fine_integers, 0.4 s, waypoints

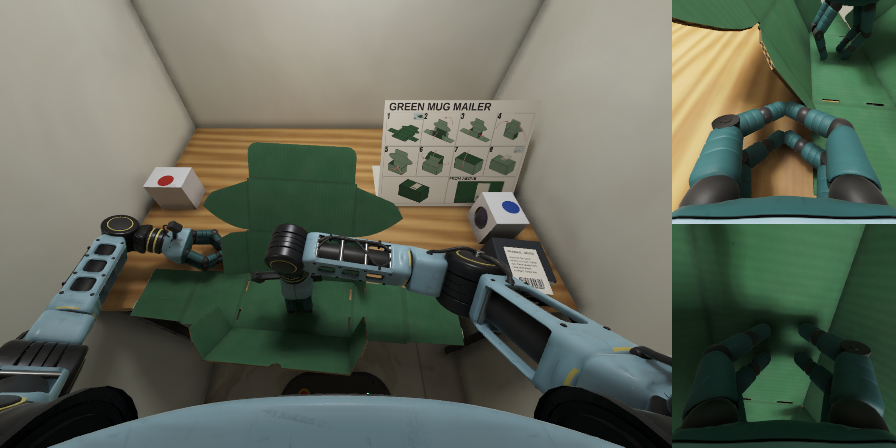R 332 83 797, 0 0 -100, 100 5 0, 28, tips 18 -21 131, 19 23 131, -19 19 131, -19 -24 131. L 437 293 817, 3 -90 -44, -100 -3 0, 0, tips 18 6 127, 19 -4 125, -19 -4 126, -19 6 126. Base. Head 0 54. Camera 122 1 1385, 58 0 -81, 0 -100 0
33211,8289,79743,-21566,-22781,36,2820,1834,-2148,13103,1857,2292,13073,-1857,1950,13061,-1857,-2370,13100,43745,29332,81713,15613,-15230,9744,0,1808,602,12658,1857,-416,12487,-1857,-448,12627,-1857,580,12609,0,0,0,-6,9477

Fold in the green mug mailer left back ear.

33301,8228,78385,-21708,-22717,2,2774,1916,-1964,13108,1857,2299,13068,-1857,2564,13160,-1857,-2367,13199,40243,25839,83578,13527,-13987,10623,856,1808,1302,13059,1857,-1111,12906,-1857,-1048,12927,-1857,1180,12909,3,11,1,18,9466
